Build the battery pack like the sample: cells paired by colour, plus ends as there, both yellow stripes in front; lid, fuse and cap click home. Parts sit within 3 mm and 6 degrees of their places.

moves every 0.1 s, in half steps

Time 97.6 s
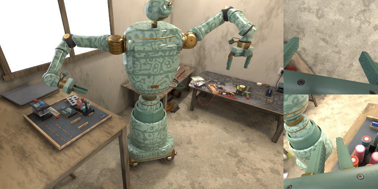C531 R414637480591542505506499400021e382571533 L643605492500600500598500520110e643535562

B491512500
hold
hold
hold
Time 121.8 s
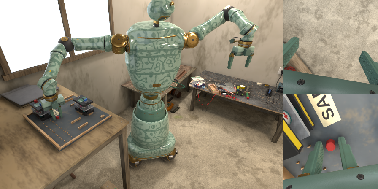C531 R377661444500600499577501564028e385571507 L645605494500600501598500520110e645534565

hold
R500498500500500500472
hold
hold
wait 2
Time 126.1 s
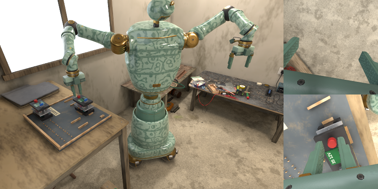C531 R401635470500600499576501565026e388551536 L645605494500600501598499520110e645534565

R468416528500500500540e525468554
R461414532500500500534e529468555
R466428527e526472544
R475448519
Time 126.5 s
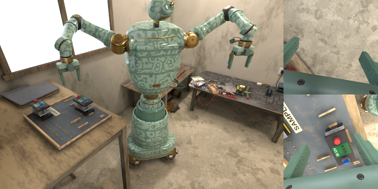C531 R394618476500600498576501565080e394544547 L645605495500600501598500520110e645535565

R486474510
R494492505
hold
hold
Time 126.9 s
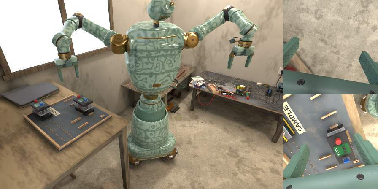C531 R392615477500600499576501565080e395543548 L645605494500600501598499520110e645535565

hold
hold
hold
hold
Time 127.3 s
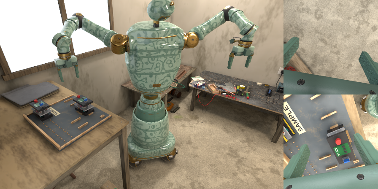C531 R392615477500600499576501565080e395543548 L645605494500600501598499520110e645535565

hold
hold
hold
hold
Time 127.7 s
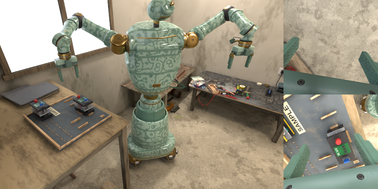C531 R392615477500600499576501565080e395543548 L645605494500600501598499520110e645535565

done
